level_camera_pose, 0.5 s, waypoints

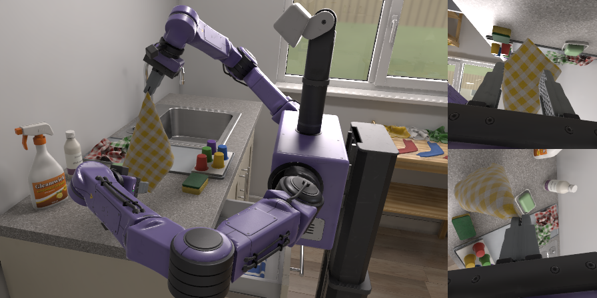R -201 272 1007, -46 88 11, -86 -48 20, 2. L -218 483 822, 20 50 84, -97 0 23, 50. Base. Camera 1555, 2 41 91, 100 -4 0
R450568502454588511414452520002 L445621455520550584403500523050 B500500500

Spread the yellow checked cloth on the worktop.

R450568502454588511414452520006
